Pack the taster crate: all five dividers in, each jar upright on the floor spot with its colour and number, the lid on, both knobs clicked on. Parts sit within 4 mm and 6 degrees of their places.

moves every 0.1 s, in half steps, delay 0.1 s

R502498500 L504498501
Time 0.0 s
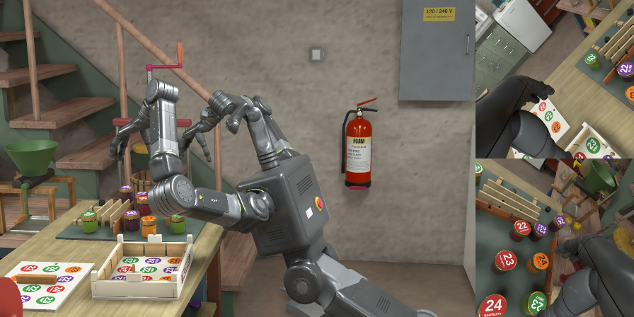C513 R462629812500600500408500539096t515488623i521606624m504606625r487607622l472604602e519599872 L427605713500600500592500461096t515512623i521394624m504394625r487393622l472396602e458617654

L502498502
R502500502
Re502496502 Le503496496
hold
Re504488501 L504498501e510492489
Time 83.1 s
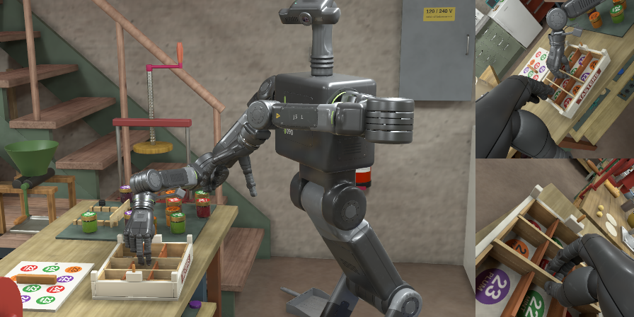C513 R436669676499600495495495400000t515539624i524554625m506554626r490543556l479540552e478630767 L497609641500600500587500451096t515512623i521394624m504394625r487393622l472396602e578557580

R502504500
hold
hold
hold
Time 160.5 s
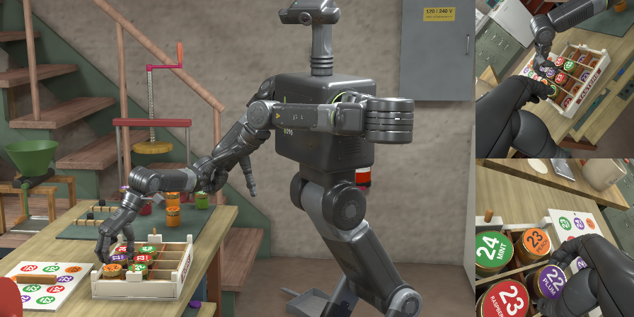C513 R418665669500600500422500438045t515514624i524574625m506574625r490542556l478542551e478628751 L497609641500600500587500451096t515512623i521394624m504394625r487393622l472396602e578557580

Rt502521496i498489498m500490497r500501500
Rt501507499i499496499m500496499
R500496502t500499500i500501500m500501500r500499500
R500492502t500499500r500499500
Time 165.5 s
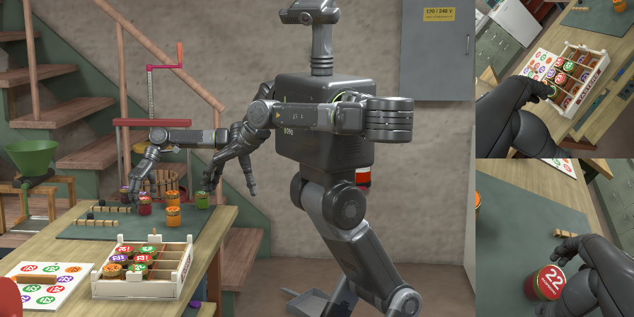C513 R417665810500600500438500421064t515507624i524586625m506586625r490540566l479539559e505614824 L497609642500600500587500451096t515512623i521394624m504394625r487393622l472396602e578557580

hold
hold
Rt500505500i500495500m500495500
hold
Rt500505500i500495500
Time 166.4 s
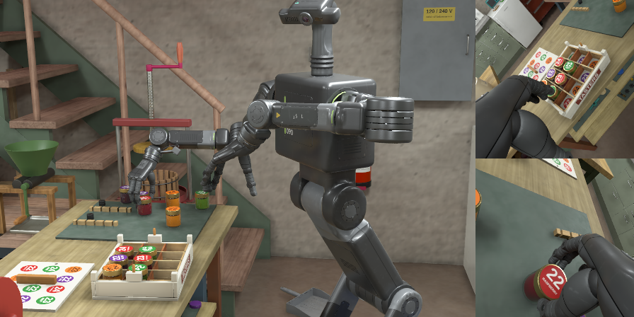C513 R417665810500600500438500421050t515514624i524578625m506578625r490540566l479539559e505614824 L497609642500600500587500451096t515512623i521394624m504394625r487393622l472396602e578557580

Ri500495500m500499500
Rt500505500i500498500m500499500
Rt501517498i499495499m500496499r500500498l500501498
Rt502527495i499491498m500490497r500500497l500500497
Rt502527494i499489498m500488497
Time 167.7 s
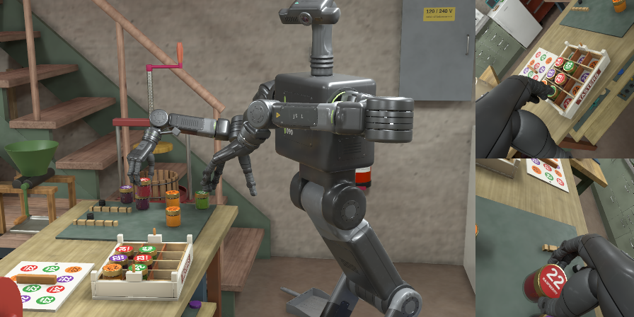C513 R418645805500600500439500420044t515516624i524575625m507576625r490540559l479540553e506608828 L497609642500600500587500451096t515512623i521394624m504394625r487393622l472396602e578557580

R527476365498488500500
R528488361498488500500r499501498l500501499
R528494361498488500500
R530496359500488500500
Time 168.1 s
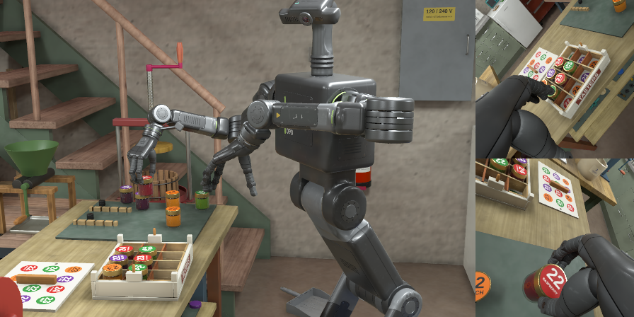C513 R423639778500600500446500416044t515516624i524575625m507576625r490541557l479541552e503609827 L497609642500600500587500451096t515512623i521394624m504394625r487393622l472396602e578557580

R530498359500488500500
R528498361498486500500
R528498361498486500500
R528498361498486500500e446544421
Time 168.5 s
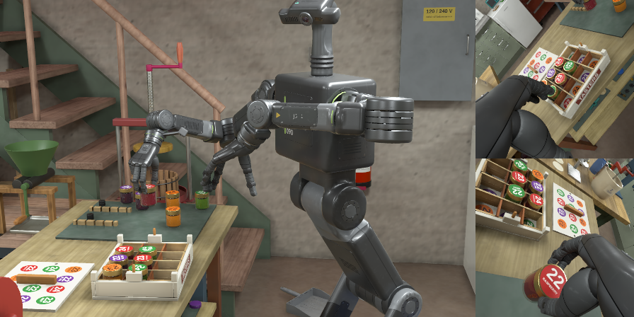C513 R430639750501600501454501411044t515516624i524575625m507576625r490542556l478542551e494610821 L497609642500600500587500451096t515512623i521394624m504394625r487393622l472396602e578557580

R528496361498488502500e447548409
R530496361498488502500e451544401
R530496361500486500500
R530498361500486500500
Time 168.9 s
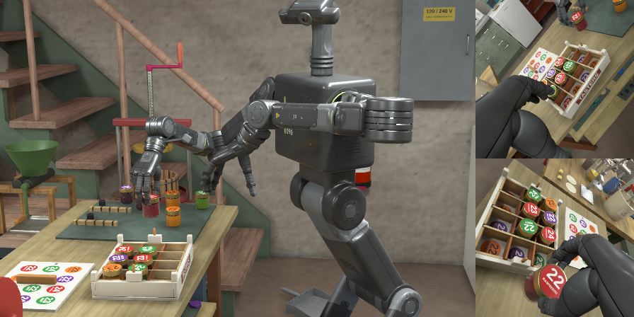C513 R435639721500600500462500407044t515516624i524575625m507576625r490542556l478542551e483619803 L497609642500600500587500451096t515512623i521394624m504394625r487393622l472396602e578557580

R530498363500486500500
R530498361498488502500
R530496363498488502500
R532496363498488500500
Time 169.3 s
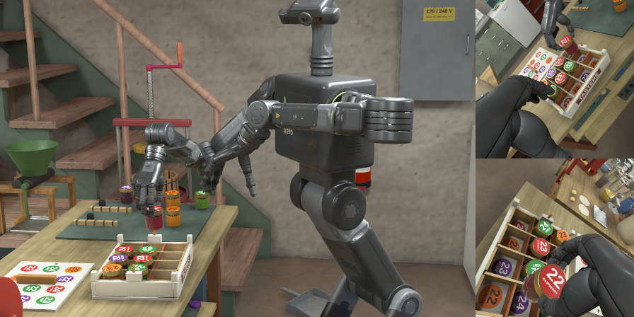C513 R441639693500600501471501404044t515516624i524575625m507576625r490542556l478542551e474624780 L497609642500600500587500451096t515512623i521394624m504394625r487393622l472396602e578557580

R531498367498488500500
R528502373498490502500
R526512389498492502500
R520522410500492500500t503527494r500501500
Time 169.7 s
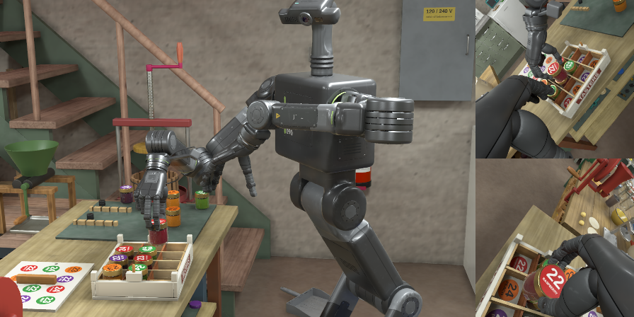C513 R447639665500600500479501402044t515516624i524575625m507576625r490542556l478542551e471623755 L497609641500600500587500451096t515512623i521394624m504394625r487393622l472396602e578557580

R514532437
R507536469498498500500
R503528492498498502500
R502512500
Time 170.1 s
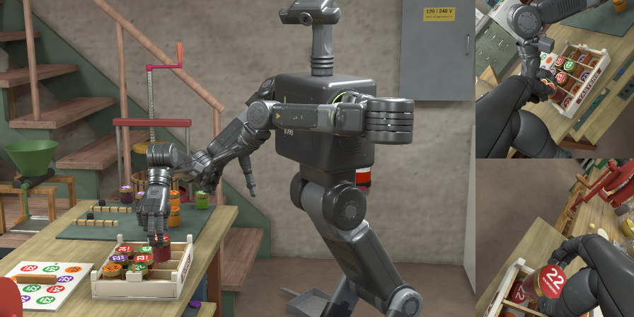C513 R450645650501600501483501401044t516516624i524575625m507576625r490543556l478542551e473623744 L497610641500600500587500451096t515512623i521394624m504394625r487393622l472396602e578557580

hold
R500498502
hold
R502500502
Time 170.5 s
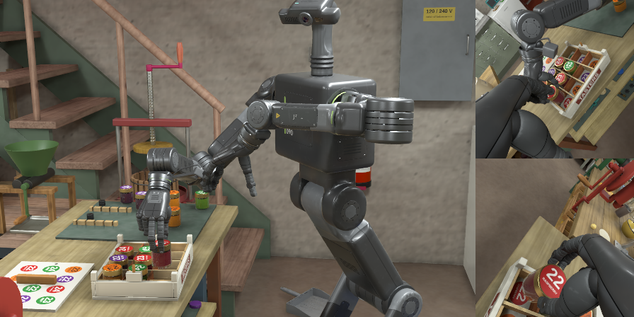C513 R450647650500600500484500401044t516516624i524575625m507576625r490543556l478542551e474623744 L497609641500600500587500451096t515512623i521394624m504394625r487393622l472396602e578557580

R502512502
R502528502
R500546502
R500558502
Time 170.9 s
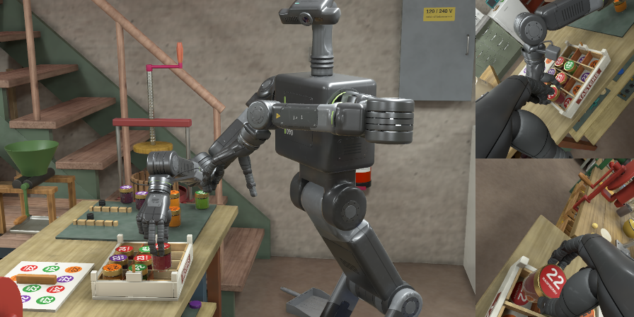C513 R450651649500600500484500401044t516516624i524575625m507576625r490543556l478542551e475624744 L497609641500600500587500451096t515512623i521394624m504394625r487393622l472396602e578557580

R502560502
R502550502
R501532504
R501516504
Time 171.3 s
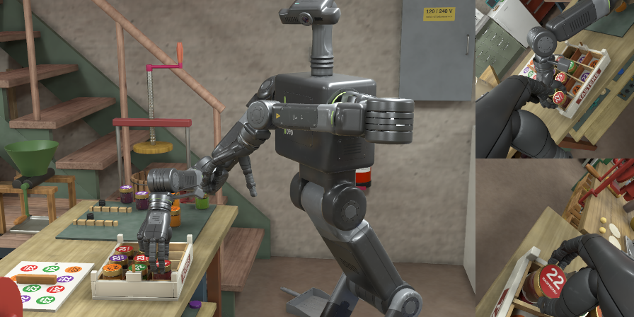C513 R450663649500600500484500401044t516516624i524575625m507576625r490543556l478542551e478628745 L497609641500600500587500451096t515512623i521394624m504394625r487393622l472396602e578557580

R500504502
R500500502
hold
hold
Rt501514498i499493499m500493499
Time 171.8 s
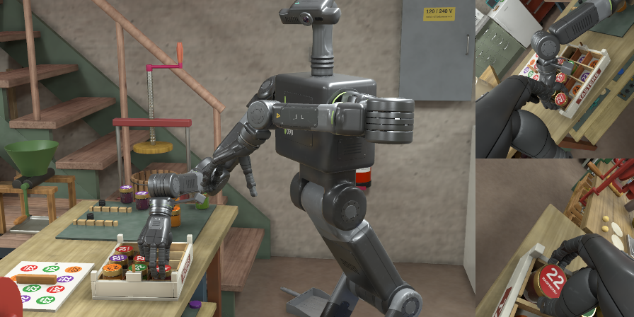C513 R450665649500600500484500401044t516516624i524575625m507576625r490543556l478542551e479628745 L497609641500600500587500451096t515512623i521394624m504394625r487393622l472396602e578557580

R501498504t499500500i500499500m500499500
R501496504t500499500i500501500m500501500
R500492502t500499500i500502500m500502500
R500478500t500499500i500502500m500502500
R500460498t500498500i500503500m500503500
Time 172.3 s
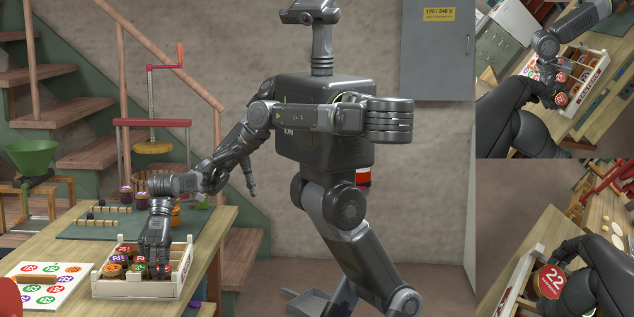C513 R450665650500600501484501401049t516514625i525577625m507577625r490543556l478542551e479628745 L497609641500600500587500451096t515512623i521394624m504394625r487393622l472396602e578557580

R500440502500504500500t500492500i500508500m500508500r500499502l500500502
R498432514500508500500t499493500i499509500m500508500r500498506l500499503
R490446541500522500500t499495500l501498506
R481468570500536500500r500499503l501498505e495508556
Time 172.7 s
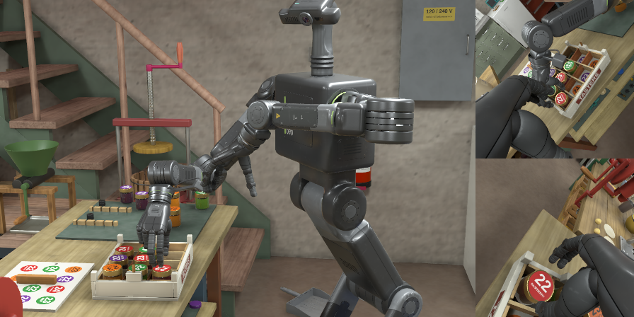C513 R450654650500600500481500402061t516508625i524584625m507584625r490541558l478541553e476626745 L497609641500600500587500451096t515512623i521394624m504394625r487393622l472396602e578557580

R477486594500548500500r500500502l500500503
R474494603500554500500t500501500r500500502l500500502
R473498607500558500500l500500502
R471498605500558500500r500500502
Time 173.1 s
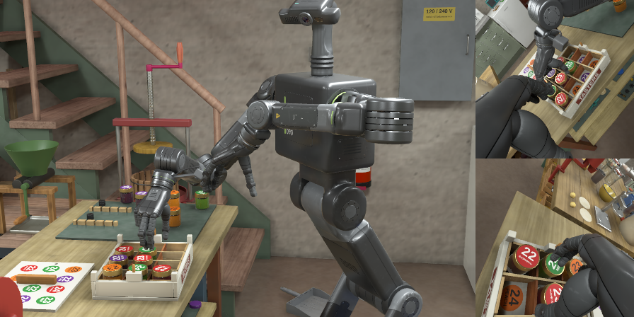C513 R445650667500600500452500412065t515506625i524586625m507586625r490541563l478540557e477629758 L497609642500600500587500451096t515512623i521394624m504394625r487393622l472396602e578557580

R471498605500558500500r500500502
R471500605500558498500r500500502
R471500607500558498500
R471500607502558500500e516500555
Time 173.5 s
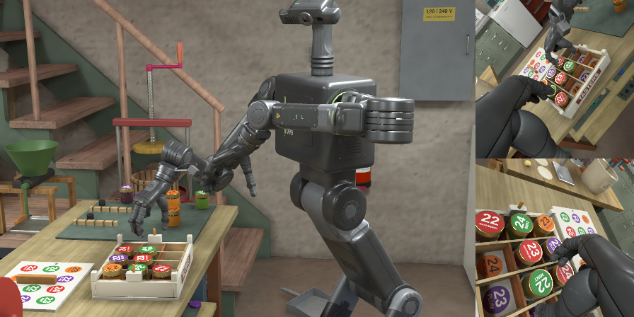C513 R439650688500600500421500439065t515507625i524587625m507586625r490540565l478540559e482633772 L497609641500600500587500451096t515512623i521394624m504394625r487393622l472396602e578557580

R470498613502560500500e513494557
R468498616502560500500e516496555
R467500618500558500500
R466502624500558500500
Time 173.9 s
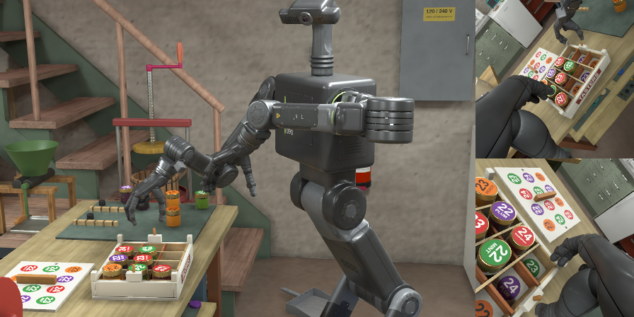C513 R433650711500600500403500477065t515507625i524587625m507586625r490540566l478540559e486633783 L497609642500600500587500451096t515512623i521394624m504394625r487393622l472396602e578557580

R465500630500558498500
R463500632502556498500
R463498634502552500500
R463498636502550500500e516482551
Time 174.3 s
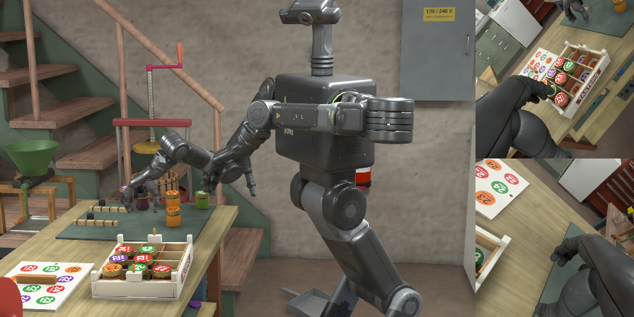C513 R426650737500600499402500518065t515507625i524587625m507586625r490540566l478540559e491632793 L497609642500600500587500451096t515512623i521394624m504394625r487393622l472396602e578557580

R463500636502546500500e514478551
R463500634500542500500
R463500636500538500500
R463498634502534500500
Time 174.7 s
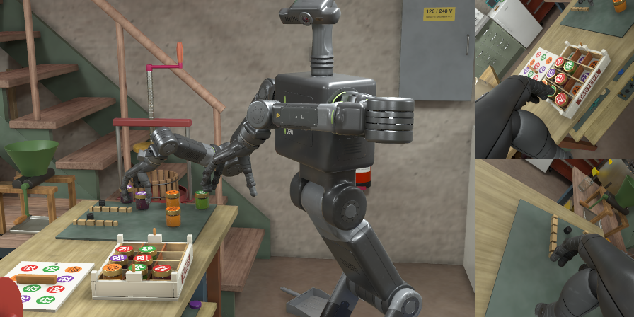C513 R418650765500600499413500549065t515507625i524587625m507586625r490540566l478540559e495628803 L497609642500600500587500451096t515512623i521394624m504394625r487393622l472396602e578557580

R463498634502530500500
R463498634502526500500e504472537
R463498636502524500500e502470537
R463496634502520500500e497478522
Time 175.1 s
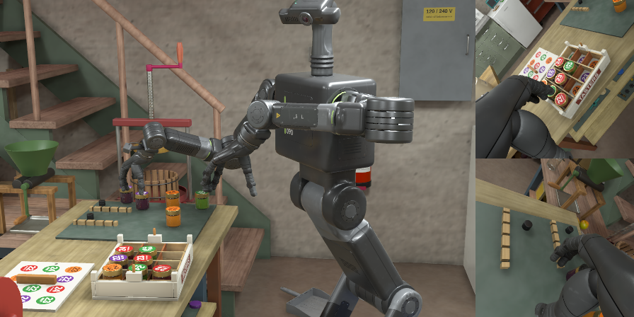C513 R410650793500600500426501567065t515507625i524587625m507586625r490540566l478540559e496623811 L497609642500600500587500451096t515512623i521394624m504394625r487393622l472396602e578557580

R465498632500518500500
R465498632500514502500
R464500628502512502500
R465502620502510500500
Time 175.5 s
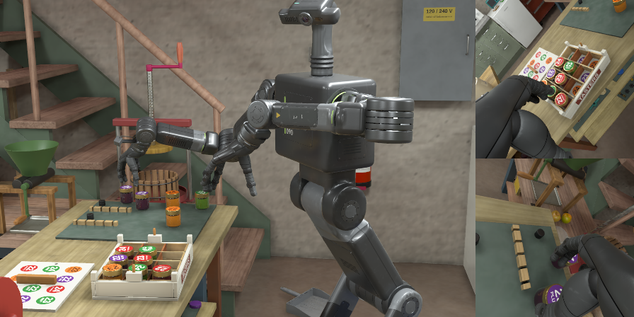C513 R402650820500600499435501576065t515507625i524587625m507586625r490540566l478540559e495618815 L497609642500600500587500451096t515512623i521394624m504394625r487393622l472396602e578557580

R472510603502506500500
R477516581502504502500
R486524552
R491526529502502500500
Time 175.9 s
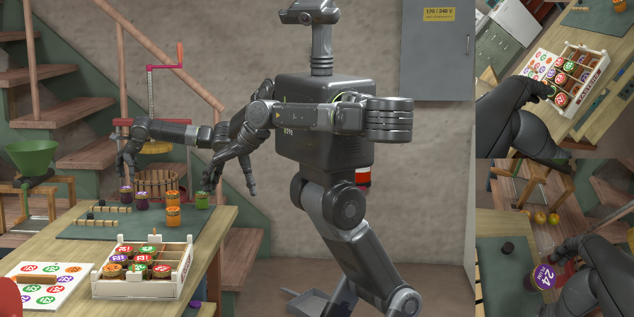C513 R396653843500600499440501580065t515507625i524587625m507586625r490540566l478540559e490612817 L497609642500600500587500451096t515512623i521394624m504394625r487393622l472396602e578557580

R496518510
hold
hold
hold
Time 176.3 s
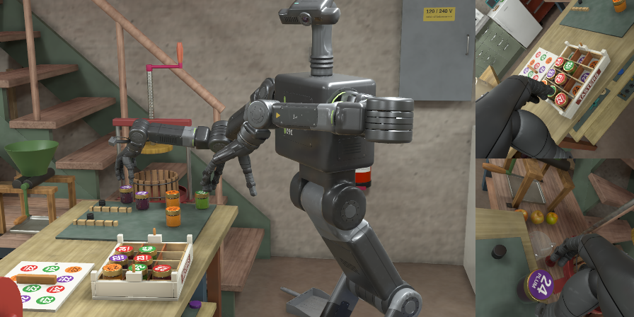C513 R395657847500600500440501580065t515507625i524587625m507586625r490540566l478540559e488612816 L497609642500600500587500451096t515512623i521394624m504394625r487393622l472396602e578557580

R500508498
R498520498
R499532496
R501534496
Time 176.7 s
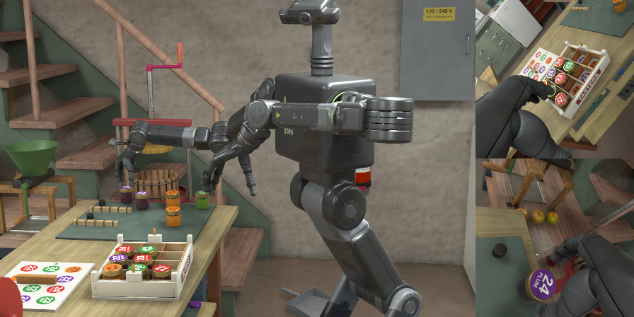C513 R395659847500600500440500580065t515507625i524587625m507586625r490540566l478540559e488613815 L497609642500600500587500451096t515512623i521394624m504394625r487393622l472396602e578557580

R501526496
R500514498
R500506498
hold
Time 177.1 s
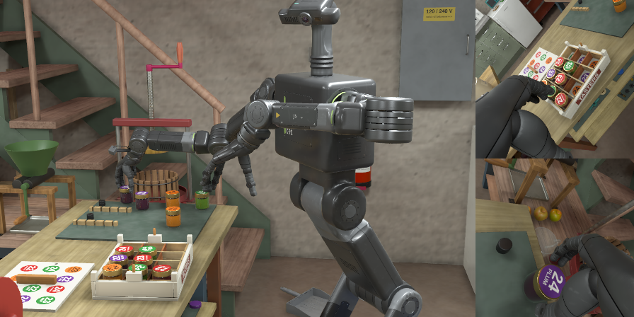C513 R395665847500600500440500580065t515507625i524587625m507586625r490540566l478540559e488614813 L497609642500600500587500451096t515512623i521394624m504394625r487393622l472396602e578557580

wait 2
Rt500504500i500495500m500495500
hold
Ri500495500m500495500
Rt500504500i500495500m500495500
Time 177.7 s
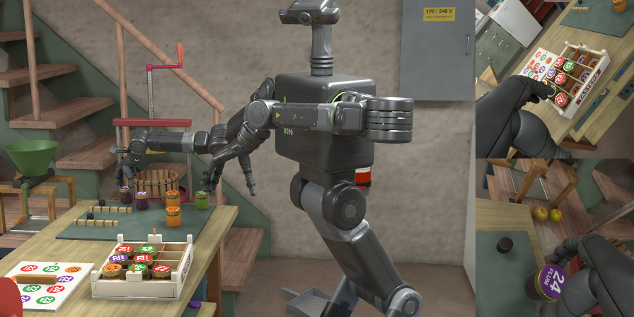C513 R395665847500600500440500580059t515510625i524583625m507583625r490540566l478540559e488614813 L497609642500600500587500451096t515512623i521394624m504394625r487393622l472396602e578557580

Ri500495500m500495500
Rt500504500i500495500m500495500
Rt500504500i500495500m500495500
Rt500504500i500495500m499500500
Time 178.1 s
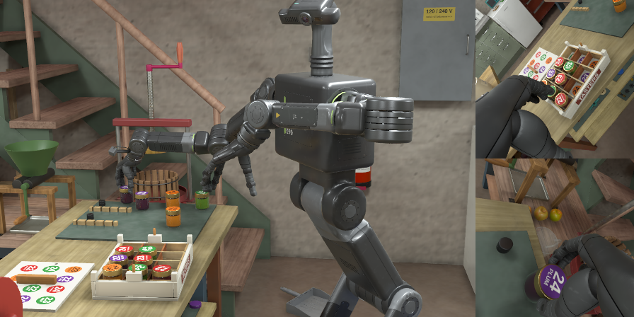C513 R395665847500600500440500580049t515513625i524577625m507577625r490540566l478540559e488614813 L497609642500600500587500451096t515512623i521394624m504394625r487393622l472396602e578557580

Ri500498500m500498500
Rt501515498i499495499m500494498r500500498l501500499
Rt502524495i499490498m500489497r500500497l501500497
Rt502526494i499488497m499488496
R500486498t502527493i499486497m499486496r500500497
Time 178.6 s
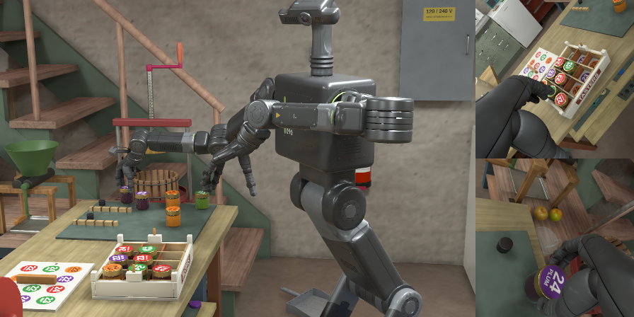C513 R395665847500600500440500580046t515515625i524576625m507576625r490540564l479540558e488614813 L497609642500600500587500451096t515512623i521394624m504394625r487393622l472396602e578557580

R500466498500498500500t502526494r500500497l500500498
R503438492500494500500l500500498
R507414483500486500500r500500497l500501498
R515404458500478500500e525480534
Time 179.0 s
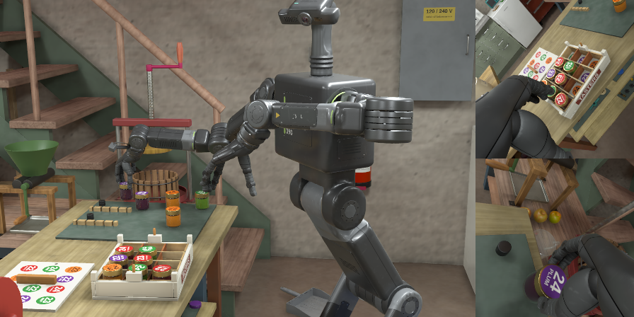C513 R395660846500600500439501579045t516516624i524575625m506576625r490540561l479540555e488613815 L496609642500600500587500451096t515512623i521394624m504394625r487393622l472396602e578557580

R524406423500472500500t501527494r500501497l500501498e534488532
R533426394500468500500e535502522
R538450374500464500500e531514511
R539472364500462500500t502527494r500501498l500501498e526520502
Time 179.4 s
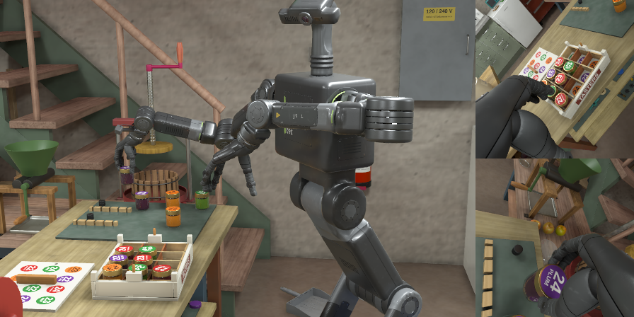C513 R399642832500600500426500567045t515516624i524575625m506576625r490541558l478541553e494611821 L497609642500600500587500451096t515512623i521394624m504394625r487393622l472396602e578557580

R540488361498462498500e521522495
R540496359498462498500e516522490
R540498361498460500500r499502499e508520489
R542500359498458500500e502518486
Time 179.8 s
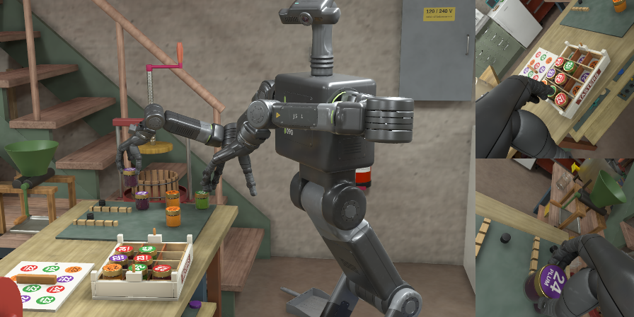C513 R407638805500600501411500545045t515516624i524575625m506576625r490542556l478542551e499615820 L497609642500600500587500451096t515512623i521394624m504394625r487393622l472396602e578557580

R542498361498458500500
R540496361498460500500
R540498361500460498500
R540498359500458500500
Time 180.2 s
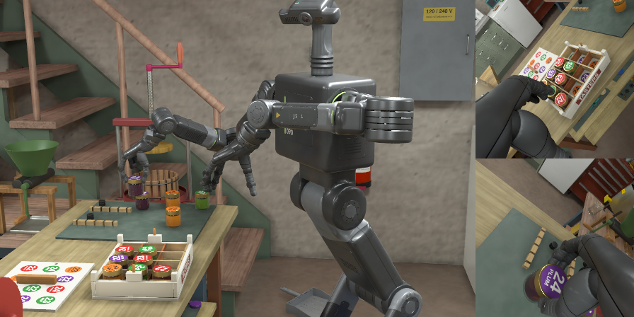C513 R415639777500600501402500517045t515516624i524575625m506576625r490543556l478542551e498619817 L497609642500600500587500451096t515512623i521394624m504394625r487393622l472396602e578557580

R540498361498460500500
R540498361498460500500
R540498361498460500500
R542498361498462500500
